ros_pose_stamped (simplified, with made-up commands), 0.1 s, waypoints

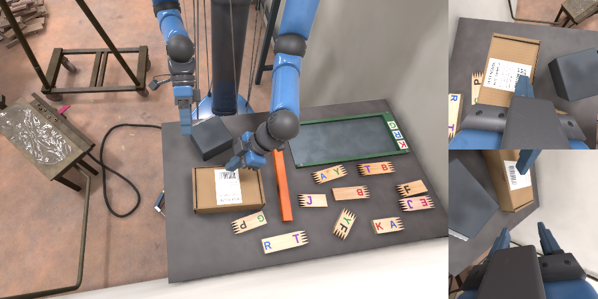R 498 -119 1039, 78 9 -62, 61 7 79, 60. L 591 17 982, 18 -51 -84, -98 -14 -12, 0. Base. Camera 855 -21 1662, -43 2 -90, -3 100 3
right_pose: {position: {x: 0.4983, y: -0.1193, z: 1.0392}, orientation: {x: 0.597, y: 0.673, z: 0.327, w: 0.289}}
right_gripper: {position: 0.0601}
left_pose: {position: {x: 0.5910, y: 0.0165, z: 0.9818}, orientation: {x: 0.715, y: -0.639, z: 0.248, w: 0.138}}
left_gripper: {position: 0.0000}
base: {forward: 0.0000, left: 0.0000, turn_left: 0.000}

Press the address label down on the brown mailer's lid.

right_pose: {position: {x: 0.4971, y: -0.1189, z: 1.0393}, orientation: {x: 0.597, y: 0.672, z: 0.327, w: 0.290}}
left_pose: {position: {x: 0.5446, y: 0.0787, z: 1.0130}, orientation: {x: 0.714, y: -0.640, z: 0.248, w: 0.139}}
left_gripper: {position: 0.0380}
base: {forward: 0.0000, left: 0.0001, turn_left: 0.000}
